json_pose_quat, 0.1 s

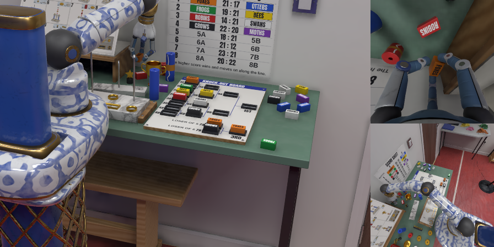R 695 -11 69, 10 14 -98, 21 96 16, 35, tips 0 -14 147, 21 10 150, -34 21 147. Base. Camera -1264 -698 764, 88 22 -43, 26 -96 4
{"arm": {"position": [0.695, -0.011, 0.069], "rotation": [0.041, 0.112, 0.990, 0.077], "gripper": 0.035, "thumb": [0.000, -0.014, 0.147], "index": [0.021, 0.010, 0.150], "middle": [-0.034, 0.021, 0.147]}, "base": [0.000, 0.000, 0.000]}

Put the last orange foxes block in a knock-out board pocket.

{"arm": {"position": [0.673, -0.033, 0.099], "rotation": [0.043, 0.178, 0.980, 0.074], "gripper": 0.020, "index": [0.015, 0.010, 0.149], "middle": [-0.028, 0.019, 0.146]}}
